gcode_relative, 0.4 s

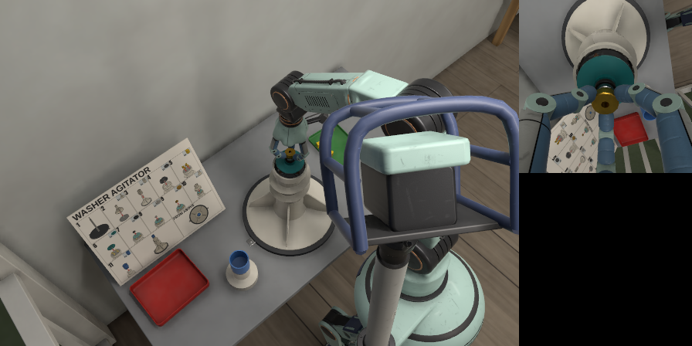R 392 11 353, 1 0 -100, -57 82 0, 23, tips 0 -19 146, 17 9 146, -16 10 146. Base. Camera -125 540 1463, 41 -33 -85, -69 -73 -5

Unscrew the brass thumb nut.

G91 G1 X0.0 Y0.0 Z0.3 A-0.4 B0.2 C36.5 S21.2
M100 (thumb) 0.0 -16.2 7.0
M100 (index) 17.8 12.4 10.1
M100 (middle) -18.1 12.4 10.9
